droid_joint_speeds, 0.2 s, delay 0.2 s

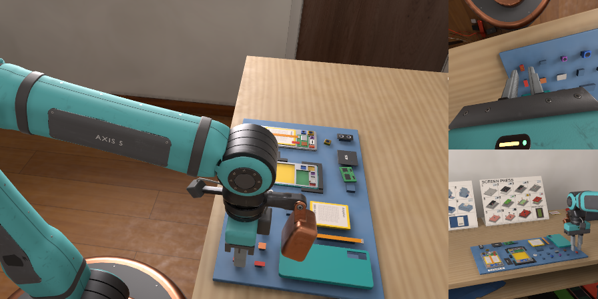R joints 2 -26 127 0 79 0, 388 -8 37, 0 1 -100, 3 100 1, 21. Camera 400 -477 666, -8 77 -64, 99 11 2

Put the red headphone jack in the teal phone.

[0.01, 0.00, 0.02, 0.00, -0.02, -0.01, 0.83]
